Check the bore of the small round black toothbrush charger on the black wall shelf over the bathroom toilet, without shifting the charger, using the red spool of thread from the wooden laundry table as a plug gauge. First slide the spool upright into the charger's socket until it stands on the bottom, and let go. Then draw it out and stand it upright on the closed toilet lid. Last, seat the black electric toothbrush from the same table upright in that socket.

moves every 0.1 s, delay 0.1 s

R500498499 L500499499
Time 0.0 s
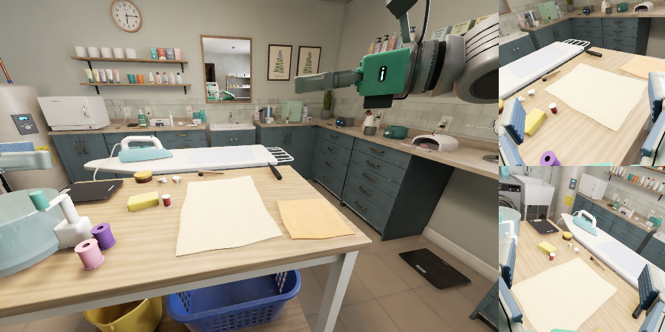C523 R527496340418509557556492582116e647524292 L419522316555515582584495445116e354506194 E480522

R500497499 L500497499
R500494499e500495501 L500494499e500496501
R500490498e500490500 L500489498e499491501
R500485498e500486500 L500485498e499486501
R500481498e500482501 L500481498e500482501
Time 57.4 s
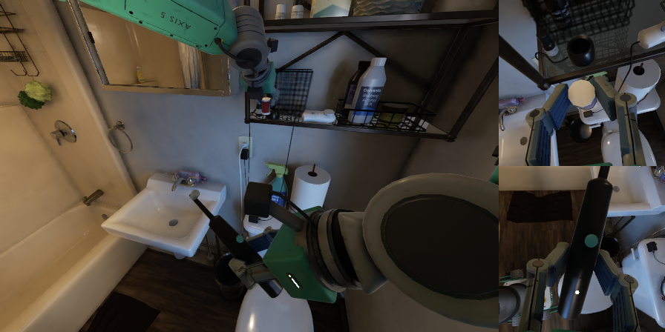C532 R500563289441572536552500585027e582461242 L513528390525562575595500468026e433474298 E514532

L502497501500500500500
hold
hold
hold
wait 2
L501499497
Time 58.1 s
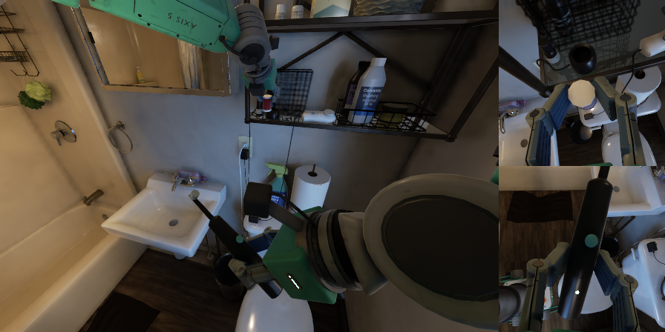C532 R500563288441572536552500585027e582461242 L513527392525562574595500468026e434476300 E514532

hold
hold
hold
L503500508499500500500
L507500518498500501500
L510502525497500501500
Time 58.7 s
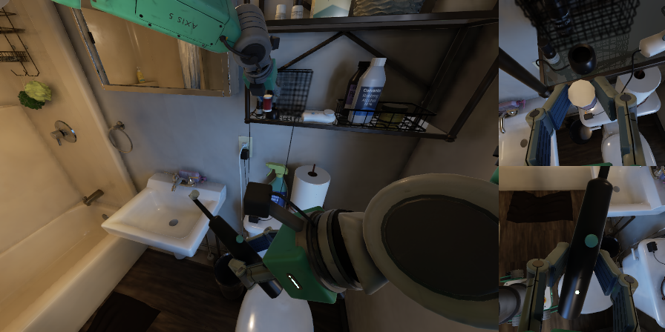C532 R500563289441572536552500585027e582461243 L514527394525562574595500468026e435477302 E514532

L511502527497501501500
L511501528497501501500
L510500527498500501500
L509501522498500501500
L507502517498500501500
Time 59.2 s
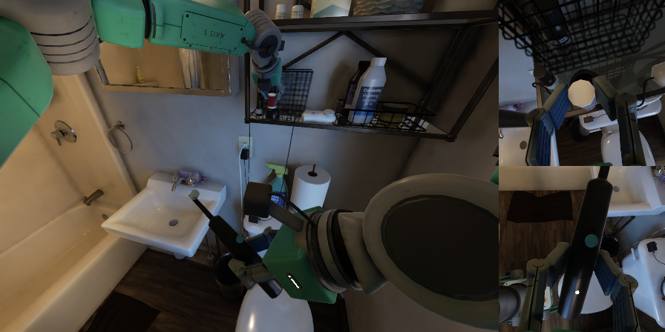C532 R500563288441572536552500585027e582461242 L519529409524568569595500468026e444490312 E514532

L503503509
L501504502
L499502498
L499500497
hold
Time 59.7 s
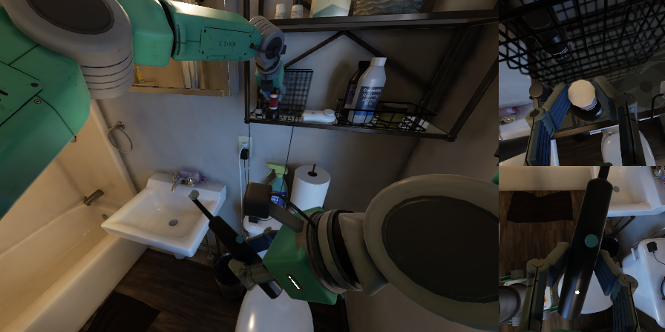C532 R500563288441572536552500585027e582461242 L521531414523569568595500468026e449497315 E514532

hold
hold
L500501498
L499503498
L499504498
L499503498
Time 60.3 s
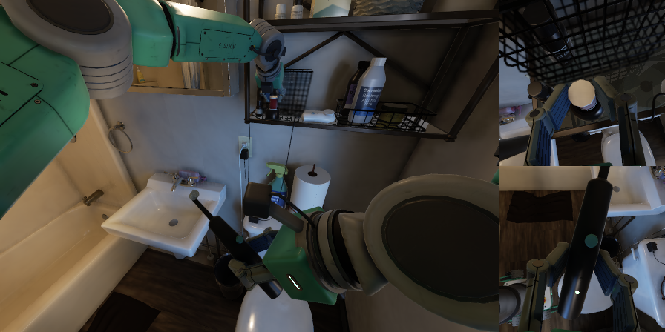C532 R500563288441572536552500585027e582461242 L521532414523569568595500468026e449497315 E514532

L500504498
L500504498
L500504498
L499504498
L499504498
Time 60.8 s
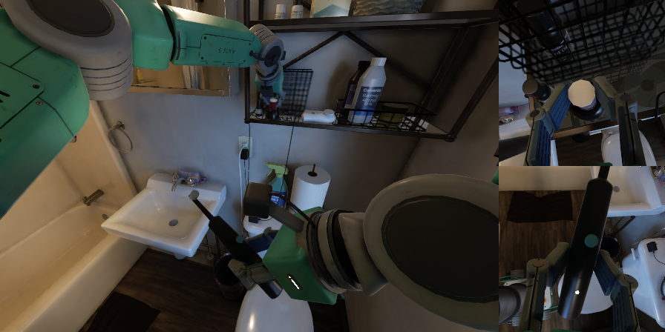C532 R500563288441572536552500585027e582461242 L521535414523569568595500468026e449497316 E514532

L500504498
L500504498
L500504498
L500499498
hold
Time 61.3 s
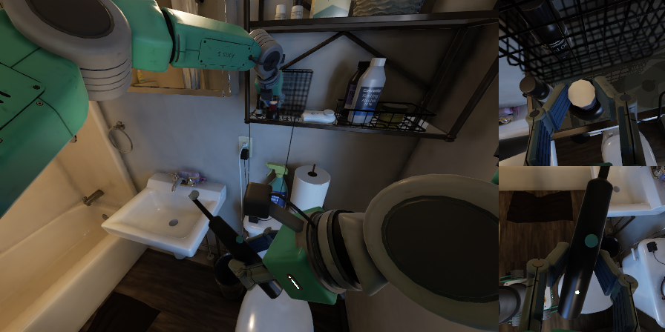C532 R500563288441572536552500585027e582461243 L521536415523569569595500468026e448498316 E514532

hold
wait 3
L500499498500500500529
hold
hold
hold
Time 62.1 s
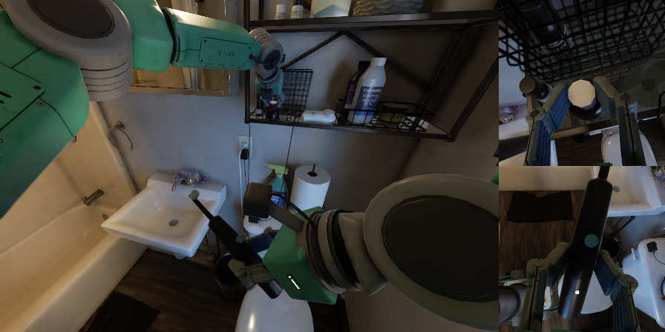C532 R500563288441572536552500585027e582461242 L521536414523569568595500468028e448498316 E514532

hold
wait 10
L499498498
hold
hold
hold
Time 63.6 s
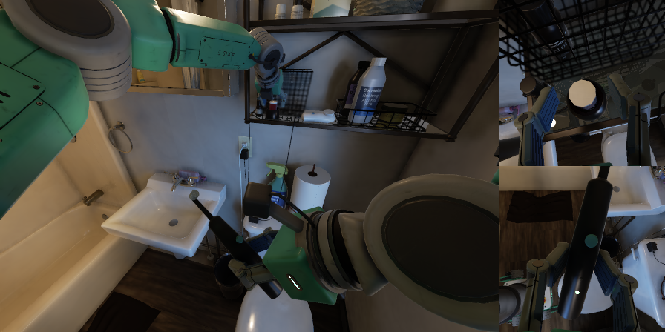C532 R500563288441572536552500585027e582461242 L521536414523569568595500468056e448498316 E514532

L500499498500499500460
L500499498500499500460
L500499498500500500460
hold
L499499498500500500460
L499499498500500500490
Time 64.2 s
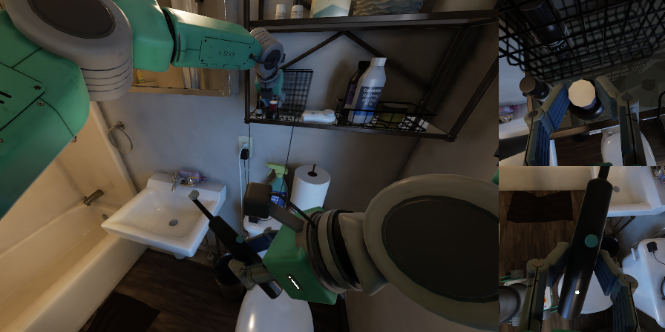C532 R500563288441572536552500585027e582461242 L521536414523569568595500468027e449498316 E514532

L500496498500500500490
L500490498500500500490
L500484497
L499482497
L499484495
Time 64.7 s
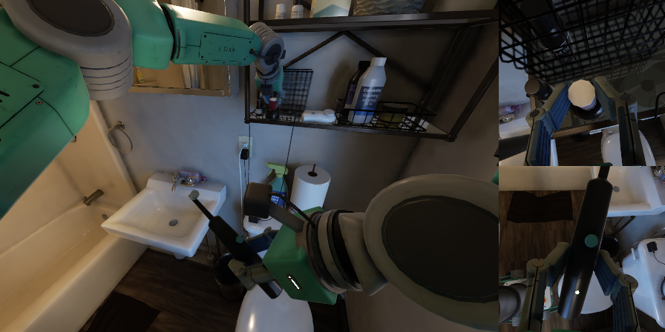C532 R500563288441572536552500585027e582461242 L521533414523570568595500468026e449497315 E514532

L497487490
L493491481
L489495469
L485499459
L483501452
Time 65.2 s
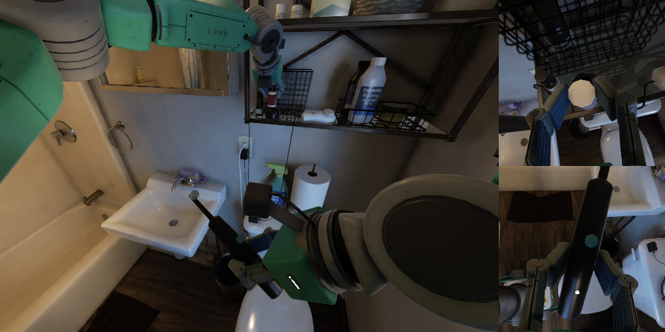C532 R500563288440572536552500585027e582461242 L518527406523569568595500468026e442489311 E514532

L484507449
L486516451499501501500
L491527459498503501500e487486485
L495538471497506500500
L500546481496508500500
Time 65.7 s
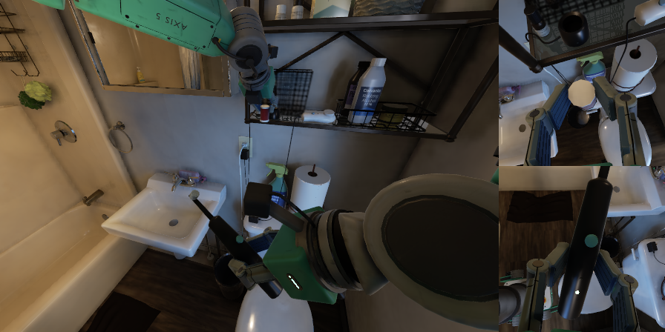C532 R500563288441572536552500585027e582461243 L511534382524569568594500466026e429475300 E514532

L502550487495509500500
L504550489495509500500
L504550488496509500500
L504550487497509499500
L504550487497508499500
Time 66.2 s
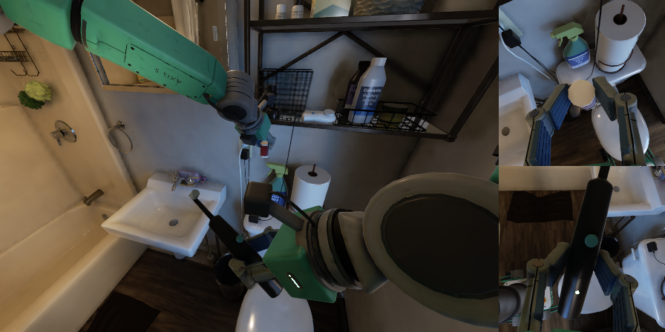C532 R500563289441572536552500585027e582461242 L512561375534574558588497452026e428481306 E514532

L504550487498507499500
L504550487498507499500
L504549486499506499500
L504549485499505499500
L504550485499505499500
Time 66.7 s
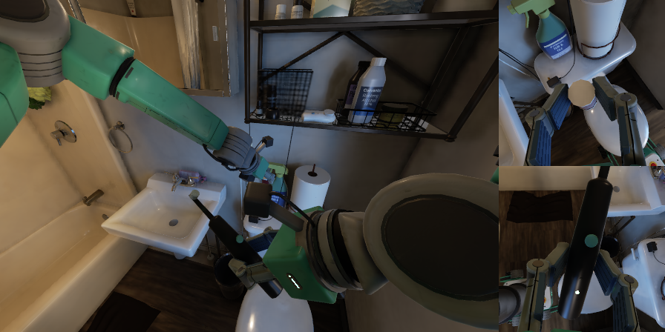C532 R500563288441572536552500585027e582461242 L514589368543576549580493441026e429495317 E514532

L505550484500505499500
L505550484501504499500
L505549483501503499500
L505549483501503499500
L505550482502503499500
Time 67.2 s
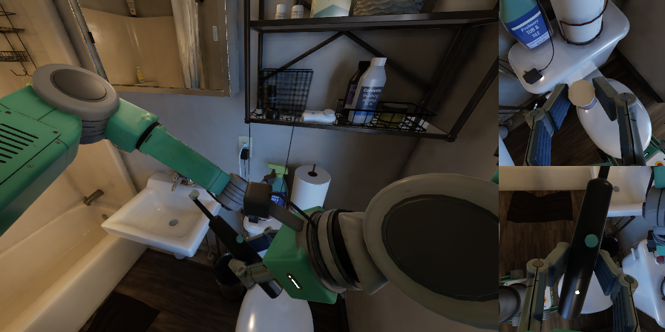C532 R500563288441572536552500585027e582461242 L517617361547575545575492435026e427521328 E514532

L505549481502503499500
L505549481502502499500
L505549481502502499500
L505550480502502500500e509547497
L505549479502503500500e510547494
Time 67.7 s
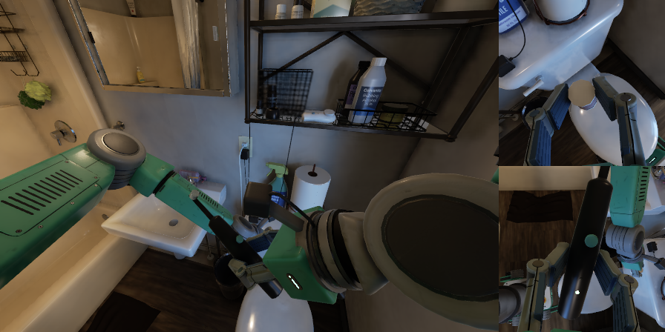C532 R500563288441572536552500585027e582461242 L519645351551573545572493431026e428550331 E514532

L505549479503503500500e509547491
L504549479503502499500e509547488
L504549478502502500500e510547485
L504549479502502500500e510544483
L504549478502502500500e511544480
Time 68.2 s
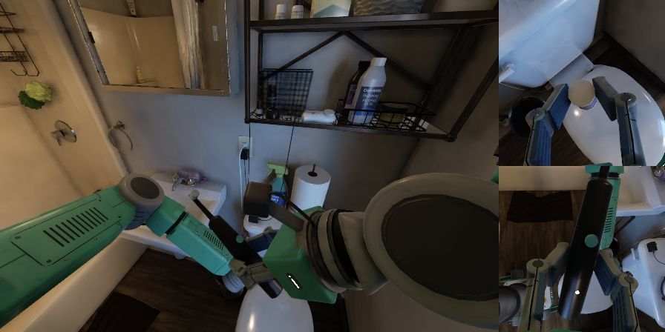C532 R500563288441572536552500585027e582461242 L522672341553572546569496428026e433575325 E514532

L504549478502503500500
L504548478502503500500
L503549478502503501500
L503548478502503501500
L503542481502503500500
